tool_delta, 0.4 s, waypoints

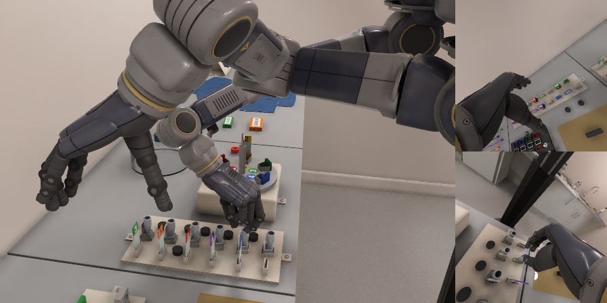R 35 501 682, 5 100 -1, 95 -5 -32, 14, tips 15 32 124, 24 61 126, 6 61 125, -10 40 66, -21 40 59. L -126 254 395, 0 100 0, 98 0 -18, 96, tips 15 12 123, 21 -106 124, 4 -106 125, -13 -107 122, -28 -104 102. Base. Camera 612, 1 44 90, 100 -1 0

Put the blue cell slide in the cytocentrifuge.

R484502536500500490501t500500500i500500500m500501500r500501499l500500500 L500500500 B500500500
